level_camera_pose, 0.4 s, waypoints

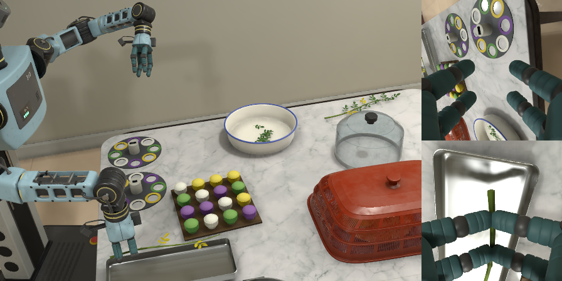R -298 954 902, -1 100 -4, -31 4 95, 0, tips 19 -6 109, 19 6 109, -19 6 109, -19 -6 109. L -322 821 1665, -7 71 -70, 7 71 70, 32, tips 18 24 131, 19 -24 131, -19 -24 131, -19 24 131. Base. Camera 1786, -5 57 82, 100 9 0
R426738476499600496469504595000t500500500i500500500m500500500r500500500 L419705666493571430507571570032t500500500i500500500m500500500r500500500 B500500500

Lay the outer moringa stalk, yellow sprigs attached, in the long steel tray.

R425754474499600496469504595000t500506496i500488488m500490492r500510491 L420705666493571430507571570032t500501500 B500499500
